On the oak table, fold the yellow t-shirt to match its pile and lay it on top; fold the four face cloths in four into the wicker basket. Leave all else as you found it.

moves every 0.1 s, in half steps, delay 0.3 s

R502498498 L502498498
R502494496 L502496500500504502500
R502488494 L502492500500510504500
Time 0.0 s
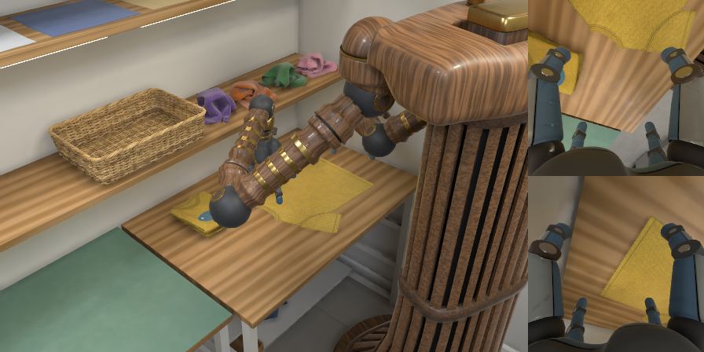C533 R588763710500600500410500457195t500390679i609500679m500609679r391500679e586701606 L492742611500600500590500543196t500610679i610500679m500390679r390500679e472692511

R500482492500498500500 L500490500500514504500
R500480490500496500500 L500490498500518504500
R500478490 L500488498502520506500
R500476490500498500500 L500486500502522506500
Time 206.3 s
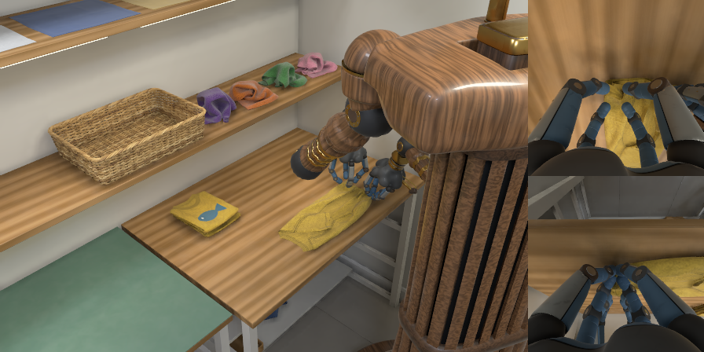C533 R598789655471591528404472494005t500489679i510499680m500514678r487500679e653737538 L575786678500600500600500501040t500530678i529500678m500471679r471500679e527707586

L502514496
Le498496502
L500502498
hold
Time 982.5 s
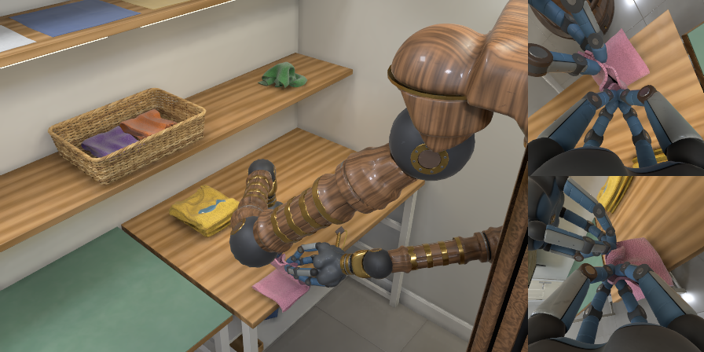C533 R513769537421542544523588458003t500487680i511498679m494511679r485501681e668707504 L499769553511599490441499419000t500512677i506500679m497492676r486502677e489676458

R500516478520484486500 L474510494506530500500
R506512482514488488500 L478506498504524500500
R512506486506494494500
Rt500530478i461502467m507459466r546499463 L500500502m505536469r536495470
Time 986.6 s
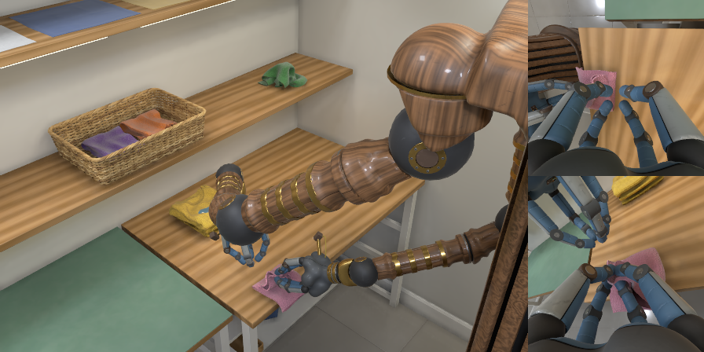C533 R504779538421544543546588495003t500488680i510498679m493511679r485500681e657709507 L480771549518597483402517493025t500522678i522500679m500478679r478500679e482666465

R508498484512496496500 L508506494
R510500484514496494500 L508506492
R510500482514496492500t500531478i461501467m507458466r547500463 L508508492
R510500480514496492500t500526483i467501475m507465474r541500471 L508510492e500500502
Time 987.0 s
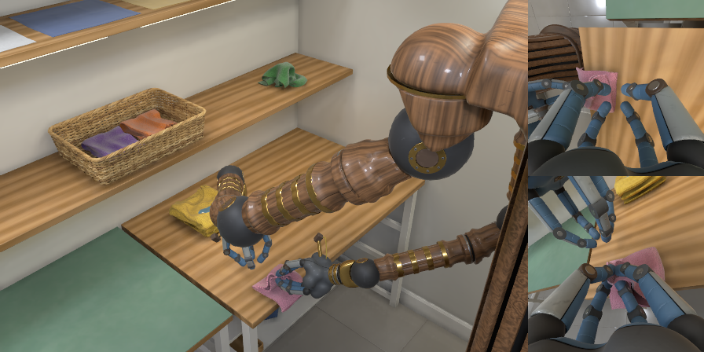C533 R506779536421544543549587501003t500488680i510499679m493511679r485500681e658708507 L481772549518597483402517493034t500527678i526500679m500473679r473500679e483667464

R510502480514494492500t500520488i475501483m507473482r533500479 L510510492
R510506480514494492500t500517490i479501486m507477485r529500483 L510508492
R510508480514494492500 L510510492
R510508480514496492500 L510510492
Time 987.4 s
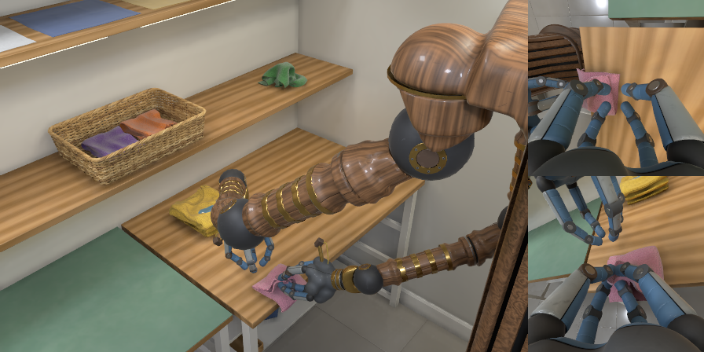C533 R507779532422544545554584511003t500488680i510498679m493511679r484500682e658708507 L482775547517597483402516493034t500527678i527500679m500473679r473500679e483667463

R510508480514496492500 L510508492
R508508482512496492500 L508508492
R508508484510496494500 L508506494
R506508488510496496500 L506504496
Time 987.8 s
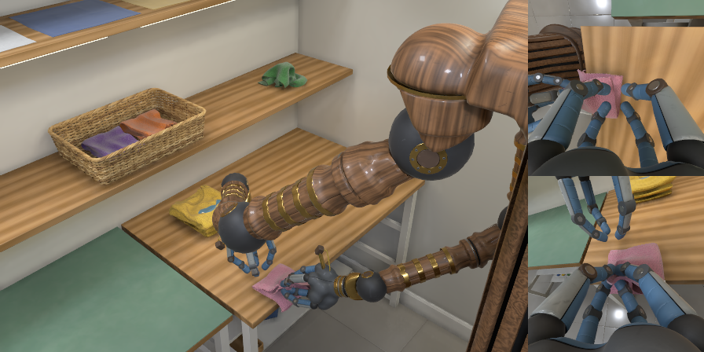C533 R509781528423544546558578522004t500487680i510499679m493511679r484500682e659708507 L484777546518597483402517493034t500527678i527500679m500473679r473500679e484669462

R506506490508496496500r530500482 L506504496
R504504494
hold
Rt500519488i476501484m508474483r532500480
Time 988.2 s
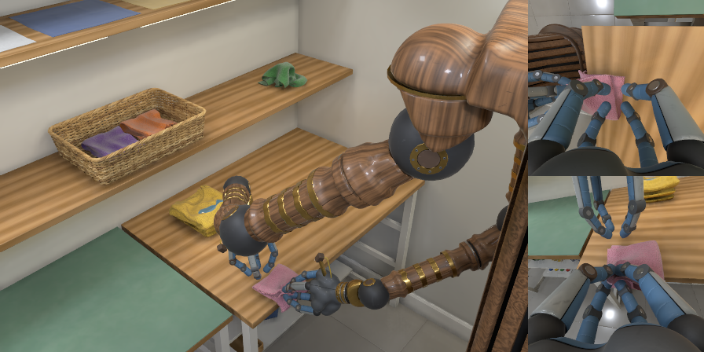C533 R510783525423543548560574530004t500487680i510499679m492511679r484500682e658709507 L485779545518597483402517493034t500527678i527500679m500473679r473500679e484670461

Rt500522486i472501480m508470479r536500476
Rt500525483i468501476m508466475r541500471
Rt500528481i465501472m508462471r544500467
Rt500529480i463501470m508461469r546500465
Rt500533475i458501463m508456462r551500458 L502500498498500500500
Rt500531477i460501466m508458465r549500461 L502502494496498496500
Rt500526482i467501474m508464473r542500469 L502504492494496494500
Rt500521487i474501482m508472481r534500478 L502508490492496494500
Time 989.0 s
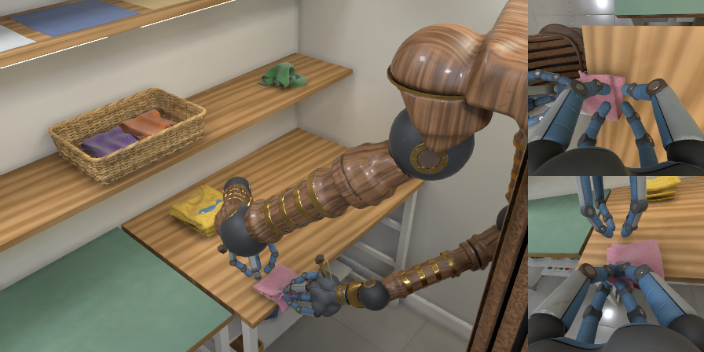C533 R511784524424544547561573531003t500488680i510499679m492511679r484500682e658709507 L486779544518597483402517493034t500527678i527500679m500473679r473500679e484670460

Rt500517490i479501486m508477485r529500482 L502512486490496494500
L504516486492496494500
Rt500521487i475501482m508472481r534500478 L506518488494496496500
Rt500524485i470501479m508468478r539500474 L506522488496498498500
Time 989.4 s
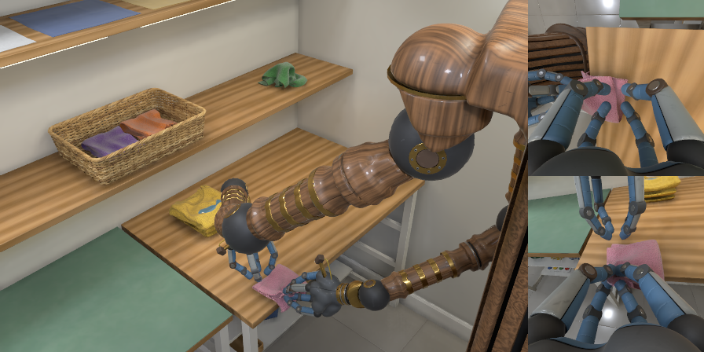C533 R511784524424544547561573531004t500488680i510499679m492511679r484500682e658709507 L486781543522595479403520490034t500527678i527500679m500473679r473500679e486670463

Rt500526482i467501474m508464473r542500469 L506522488
Rt500529480i463501470m508461469r546500465 L506520490
Rt500525484i469501477m508466476r540500472 L504516494
Rt500519488i476501484m508474483r532500480
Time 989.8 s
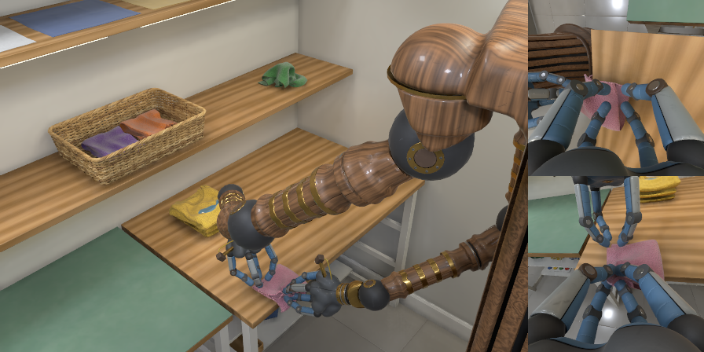C533 R511784524424544547561573531004t500488680i510499679m492511679r484500682e658709507 L486785540526593475404523486034t500527678i527500679m500473679r473500679e489671467

Rt500517490i479501486m508477485r529500482
L502498498
Rt500519488i477501484m508474483r532500480
Rt500523485i471501479m508468478r538500474 Lt500499500i498500500m500502500r502500500
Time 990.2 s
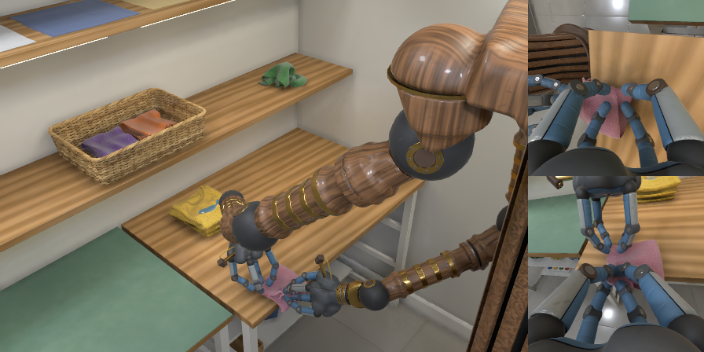C533 R511784524424544547561573531004t500488680i510499679m492511679r484500682e658709507 L487789539526593475404523487034t500527678i527500679m500473679r473500679e490672467

Rt500526482i467501474m508464473r542500469 L506498498t500496500i495500500m500505500r504500500
Ri467501475r542500470 L508498494r504500500
Rt500520487i474501482m508472481r534500478 L508498492t500496500i495500500m500505500r505500500
Rt500517490i479501486m508477485r529500482 L508500492t500496500i495500500m500505500r505500500
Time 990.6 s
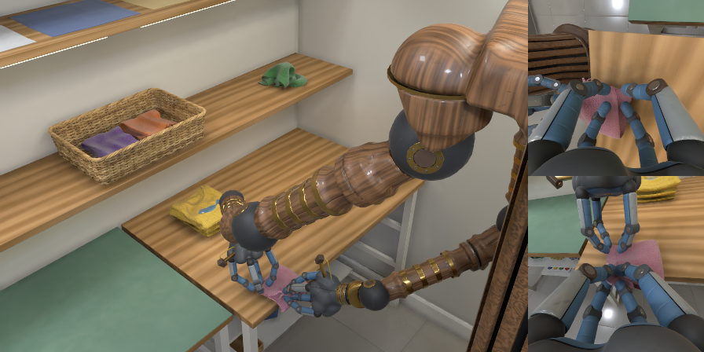C533 R511784524424544547561573531004t500488680i510499679m492511679r484500682e658709507 L487789539526593475404523487034t500527678i526500679m500473679r474500679e490673467

L508500494t500496500i495500500m500505500r505500500
L508498494t500496501i494500500m500506500r505500500
L508498494t500496501i494500500m500506500r506500500
Rt500519488i477501484m508474483r532500480 L508500494t500495500i494500499m500507499r506500499
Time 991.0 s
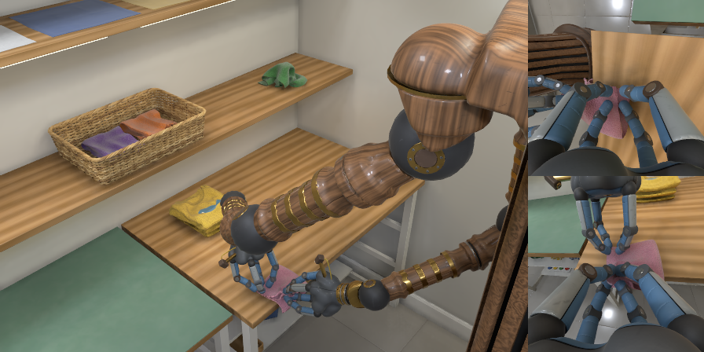C533 R511784524424544547561573531004t500487680i510499679m492511679r484500682e658709507 L488789537526593475404523487024t500522679i521500679m500478679r479500679e490673465

Rt500522486i472501480m508470479r536500476 L508500492t500494499i493500499m500507499r506500499
L508498492t500494499i493500499m500507499r506500499
Rt500517490i479501486m508476485r530500482 L506498496t500494500m500507499
Lt500495500i493500500m500508499r506499500
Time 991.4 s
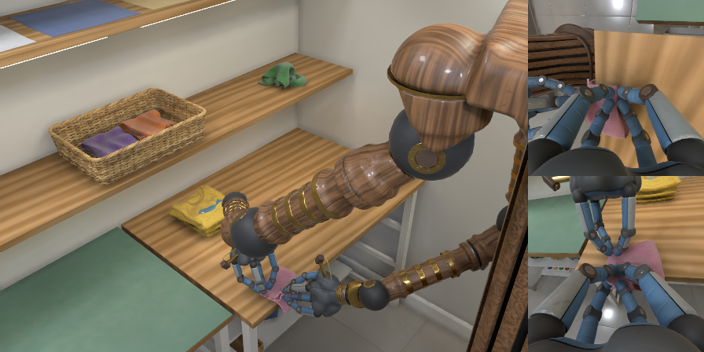C533 R511784524424544547561573531004t500487680i510499679m492511679r484500682e658709507 L489789536526593475404523487014t500517680i515500680m500484680r484500679e489674463

Lt500494499i492500501m499508500r507499499
Lt500492499i491500500m499504498r509498500
Lt500491498i490500497r511498499
Lt500490498m499503496r511498498
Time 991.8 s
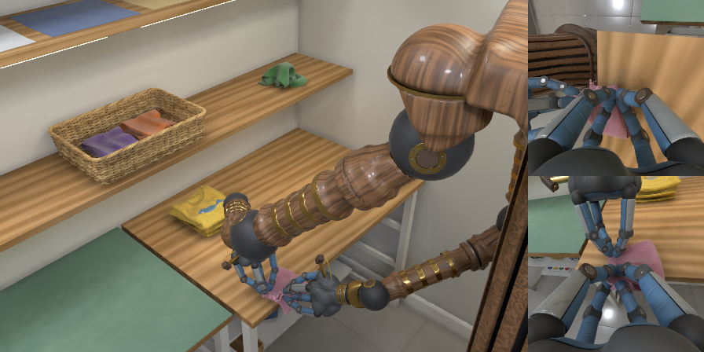C533 R511784524424544547561573531004t500487680i510499679m492511679r484500682e658709507 L490789536526593475404523487005t500512680i511500681m501487681r486502680e489674462

Lt500483490i476501487m500526489r525500487
Lt500472480i458501473m500544476r542500472
Lt500462470i445501456m501558459r556501456
Lt500462471m501557456
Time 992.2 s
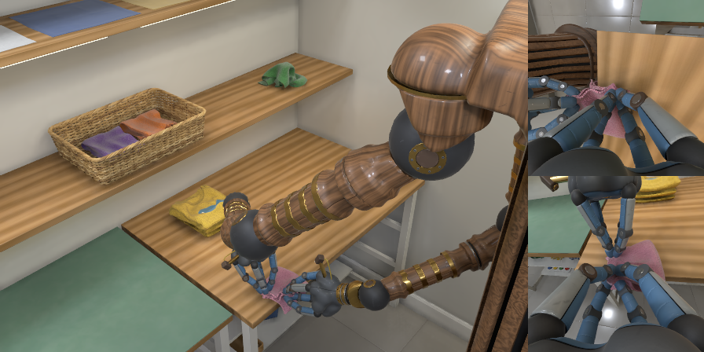C533 R511784524424544547561573531004t500487680i510499679m492511679r484500682e658709507 L490788536526593475404523487005t500511683i509499683m500487682r489500684e489674462

hold
Lm502556455
hold
R498498502 L498500502
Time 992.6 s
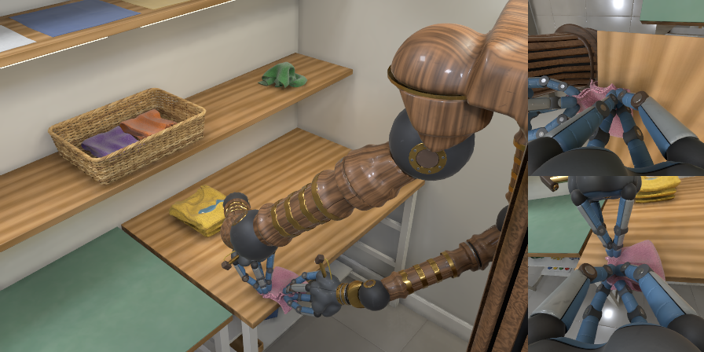C533 R511784524424544547561573531004t500487680i510499679m492511679r484500682e658709507 L490788536526593475404523487000t500510682i506500682m498490684r491501683e489674462

R494498506 L496500506
R492498510 L492500510
R490500512 L490500512
R488500512 L488500512
R488498512 L488500514
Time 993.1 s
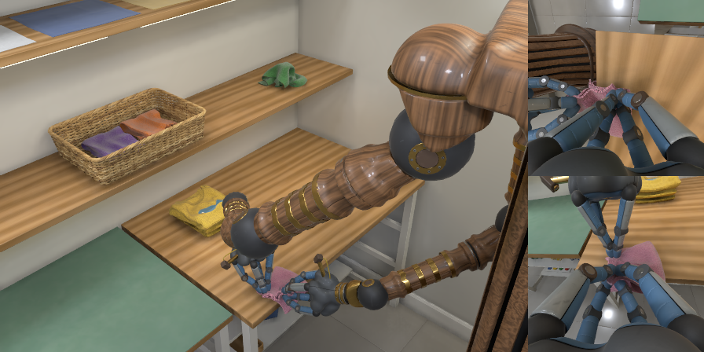C533 R510783525424544547561573531004t500487680i510499679m492511679r484500682e657709507 L489789536526593475404523487000t500510682i507500682m499490684r492501683e490674463

R488498514 L486500514
R488498514 L486500514
R490498512 L488500512
R490498510 L490498512
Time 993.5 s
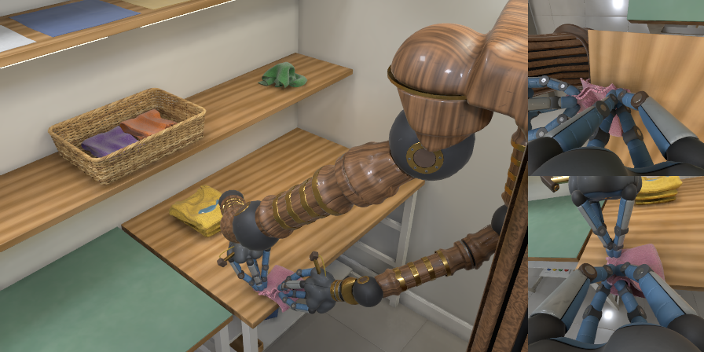C533 R507784528424544547561573531004t500487680i510499679m492511679r484500682e655709507 L486789539526593475404523487000t500510682i507500682m499490684r492501683e491673468

R492498510 L490498510
R494498508 L492500508
hold
hold
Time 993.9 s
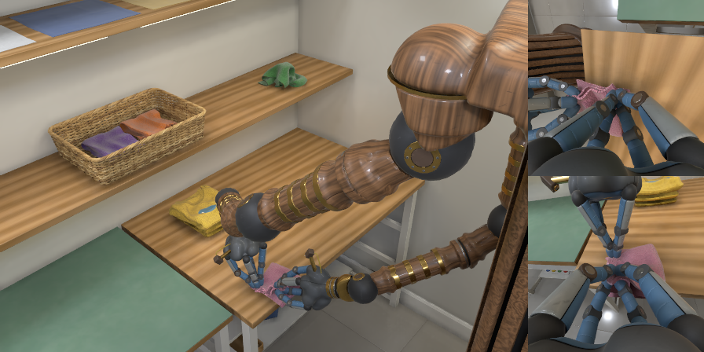C533 R504783531424544547561573531004t500487680i510499679m492511679r484500682e652709508 L484788542526593475404523487000t500510682i507500682m499490684r492501683e492671473

hold
R502494502498502502500 L502494500
R504488504494504504500 L500490500e494490506
R506484506490506508500t500519488i477501484m508474483r532500480 L498484502
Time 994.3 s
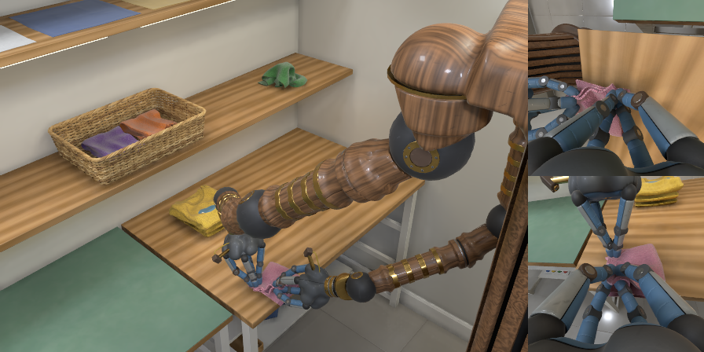C533 R503783531424544547561573531004t500487680i510499679m492511679r484500682e651709508 L483788543526593475404523487000t500510682i507500682m499490684r492501683e492670474

R506482506488506510500t500522486i472501480m508470479r536500476 L498480502
R508482506488506510500t500525483i468501476m508466475r540499471 L500478502
R508480506488506510500t500528481i465502472m508462471r544499467 L500478500t500462472i447500457
R506482504488506508500t500523485i471502479m507469478r537499475 L500480500i447500457
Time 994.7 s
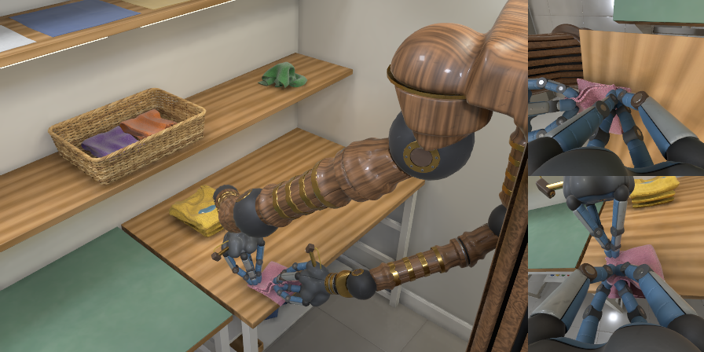C533 R504781532423543547559577525004t500487680i510499679m492511679r484501682e653709508 L482786543526593475404523487000t500510682i506500682m498490684r491501683e491669474

R504486504492504506500t500517490i479502486m507477485r529499482 L500486500i447500457
R504494502496502504500 L502492500i447500457
Lt500495497i499500497m502504495r503499496
R502498500
